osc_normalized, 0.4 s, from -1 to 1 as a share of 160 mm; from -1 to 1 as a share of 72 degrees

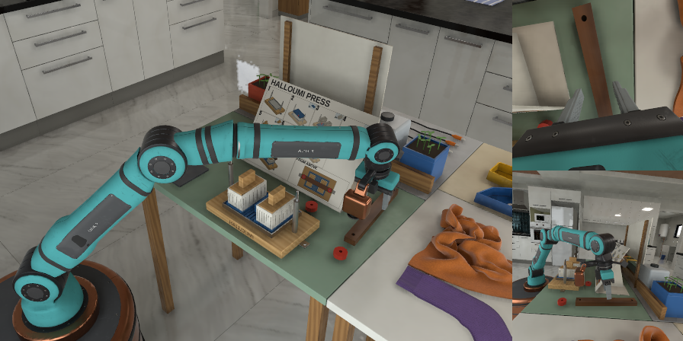R 993 -351 61, 18 10 -98, 46 -89 0, 54. Camera 242 -1135 913, 35 73 -59, 90 -43 0

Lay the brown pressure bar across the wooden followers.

[0.004, -0.001, -0.009, 0.000, -0.003, -0.002, 0.02]
